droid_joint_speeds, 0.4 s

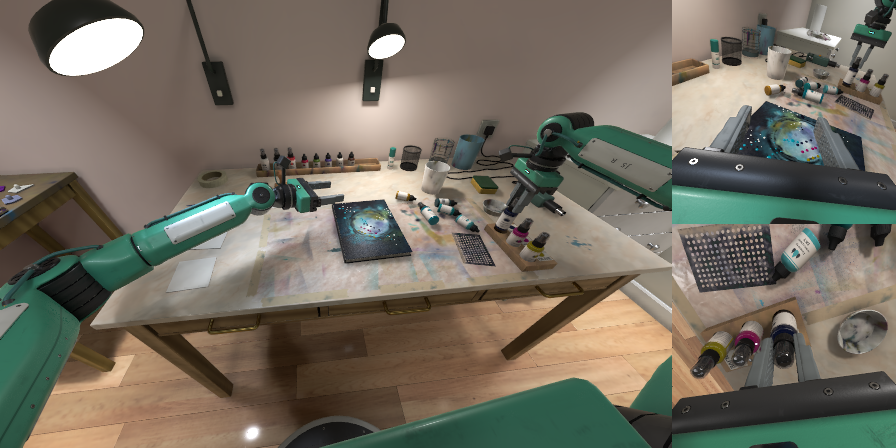R joints 112 77 -106 83 -86 95 110, 545 -621 116, 0 0 -100, 97 -25 0, 22. L joints 75 24 -80 87 121 -18 136, 684 -118 141, 27 -95 -17, -96 -28 2, 72. Torso joints 478. Base. Camera 138 -19 497, 74 -15 -66, -20 -98 0

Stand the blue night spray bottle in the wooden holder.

[-0.04, 0.01, -0.01, 0.00, -0.01, -0.05, -0.01, 1.00, 0.00, 0.00, 0.00, 0.00, 0.00, 0.00, 0.00, 0.35, 0.000, 0.000, 0.000, 0.000]
